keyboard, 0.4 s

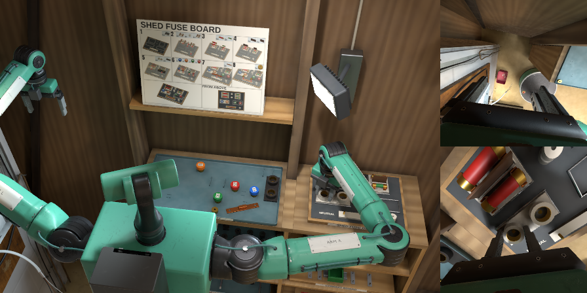R 352 1345 1142, -1 100 -1, 77 0 -64, 41. L -607 1045 1276, 0 100 0, 99 0 -15, 110. Base. Camera 1387, -1 69 72, 100 2 0

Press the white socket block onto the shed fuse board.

R> a1 f10 j1 x10 L> a1
